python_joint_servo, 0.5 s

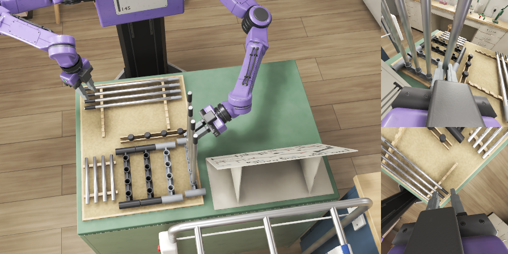R joints 128 70 65 121 -45 -97 32, 442 -247 177, 14 15 -98, 73 -69 0, 30. L joints 71 37 102 69 -26 -51 -62, 660 60 110, 27 -90 -35, -96 -28 -1, 12. Torso joints 675. Base. Camera 1274 -92 1357, -46 12 -88, 23 97 1
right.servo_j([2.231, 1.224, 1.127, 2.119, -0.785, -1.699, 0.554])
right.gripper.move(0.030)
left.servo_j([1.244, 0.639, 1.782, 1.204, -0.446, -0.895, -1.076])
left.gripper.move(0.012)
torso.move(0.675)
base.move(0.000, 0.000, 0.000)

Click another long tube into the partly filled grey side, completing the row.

right.servo_j([2.233, 1.224, 1.128, 2.119, -0.781, -1.703, 0.556])
left.servo_j([1.268, 0.646, 1.759, 1.219, -0.457, -0.895, -1.045])
left.gripper.move(0.000)
torso.move(0.674)
base.move(0.000, 0.000, -0.001)
